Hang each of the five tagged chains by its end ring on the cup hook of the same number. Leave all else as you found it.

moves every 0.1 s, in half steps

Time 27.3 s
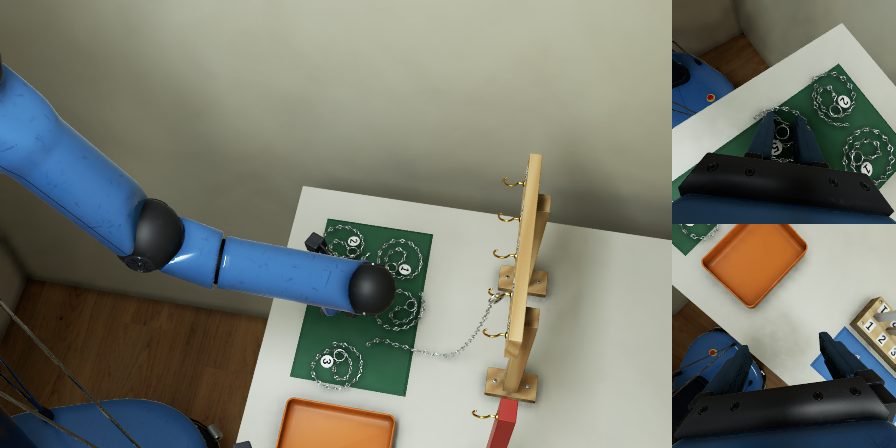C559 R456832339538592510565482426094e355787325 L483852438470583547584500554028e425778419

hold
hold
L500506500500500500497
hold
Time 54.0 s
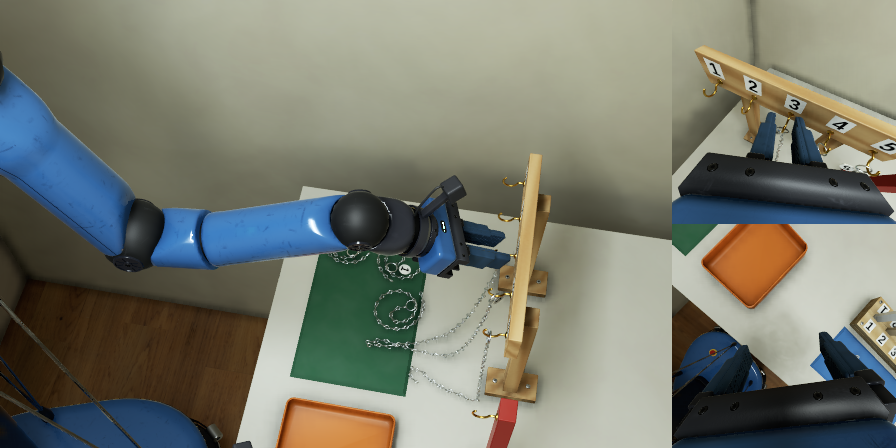C559 R457832339537592510565482426094e355787325 L547793419584553510511500401025e420781421

L478496501
L458496504500498500539
L445504510500492500500
L442514518501486502500
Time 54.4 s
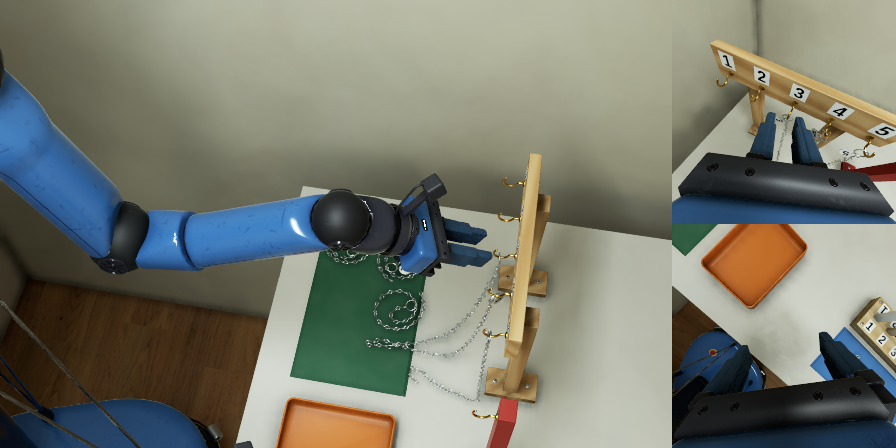C559 R457832339537592511565482426094e355787325 L539793421584553512514500401032e413783421

L448530526499478503500
L456546534500470504500
L460552536500466504500
L458552537498466505500
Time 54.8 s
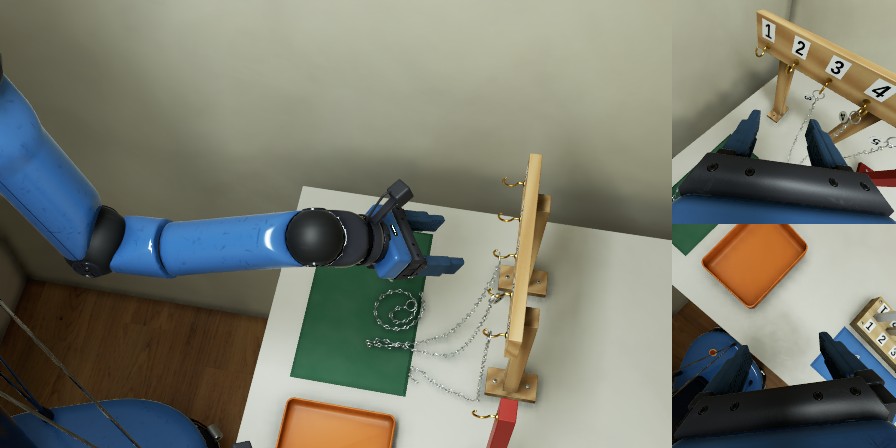C559 R456832339537592510565482426094e355787325 L529800426579555526531500405064e405785421

L456552538498466505500
L455552536498464505500
L457550535497464503500
L455552536497466503500
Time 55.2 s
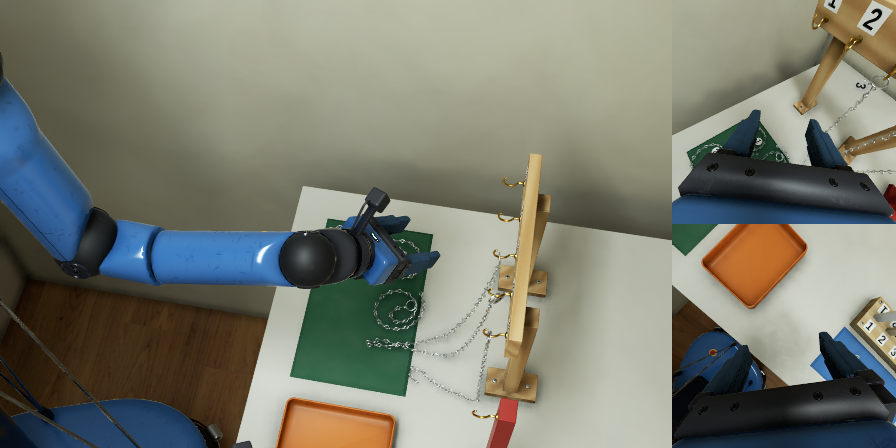C559 R456832339537592510565482426094e355787325 L518813435566559547558500419064e401786422

L455552536498466505500
L456552538496466506500
L456552538495466504500
L455552536495466504500
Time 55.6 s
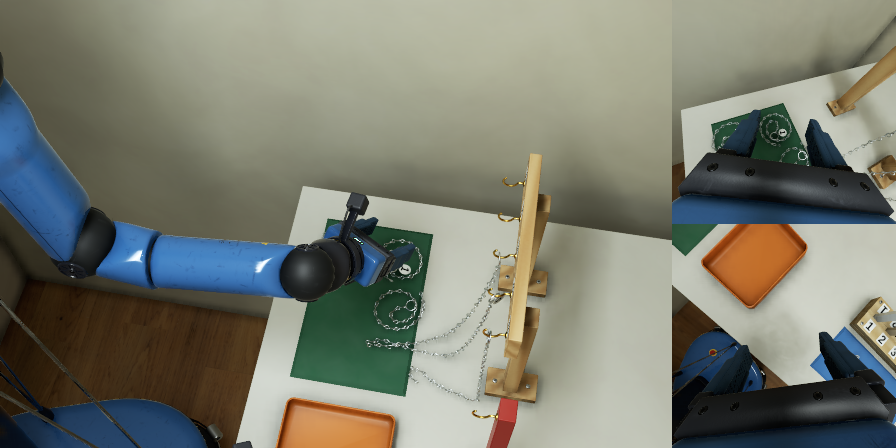C559 R457832339537592511565482426094e355787325 L508824444550562560577500437064e400786422

L455550536497466503500
L457548535496466502500
L460546532496468502500
L464540528497474503500
